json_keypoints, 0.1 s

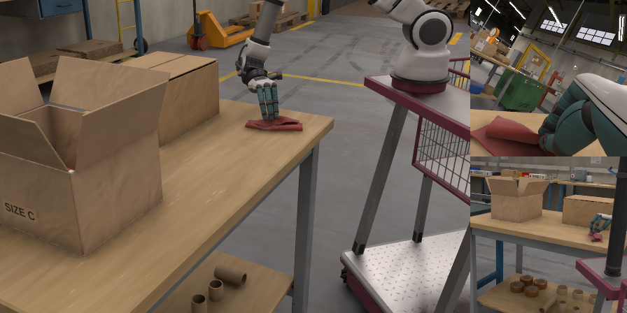R 768 -39 838, -1 65 -76, 15 75 64, 0, tips 12 36 124, 19 46 124, 4 47 125, -12 47 122. Camera 1215 1148 1299, -24 -87 -42, -96 27 -1
{"arm": {"points": [769.8, -117.0, 929.4, 766.6, -46.4, 831.9, 769.6, -31.3, 844.7], "thumb": [12.2, 35.6, 123.8], "index": [19.2, 46.4, 124.2], "middle": [3.5, 47.3, 125.3], "ring": [-12.5, 47.1, 122.1]}}

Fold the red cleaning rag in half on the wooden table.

{"arm": {"points": [758.7, -112.9, 924.6, 767.5, -44.1, 826.2, 771.4, -28.9, 839.3], "thumb": [16.9, 52.9, 117.8], "index": [19.3, 37.0, 120.6], "middle": [4.4, 42.2, 122.7]}}
